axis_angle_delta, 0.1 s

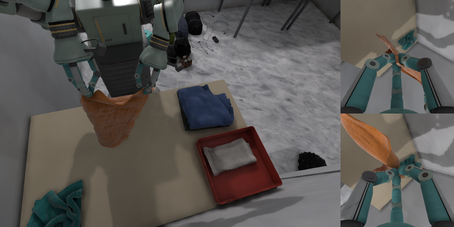R 559 -96 468, 55 0 -84, 43 -86 28, 0, tips 0 -5 143, 10 4 146, -7 2 146. L 539 74 391, 47 -44 -76, 88 17 45, 1, tips 0 9 147, 6 -6 148, -7 -5 148. Base. Camera 887 47 897, -41 16 -90, 26 96 5

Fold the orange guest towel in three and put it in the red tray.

right position: 0.5 0.0 -0.4; rotation: -0.10 -0.98 0.16 3.1; gripper: 2.8; thumb: 0.0 1.9 -1.3; index: -3.1 -1.6 -2.6; middle: 3.1 -1.6 -2.9
left position: 0.9 0.8 1.7; rotation: 0.85 -0.46 0.25 8.0; gripper: 3.7; thumb: 0.0 -2.7 -1.9; index: -3.4 2.2 -3.2; middle: 3.2 2.0 -3.0
base: 0.0 0.0 0.0
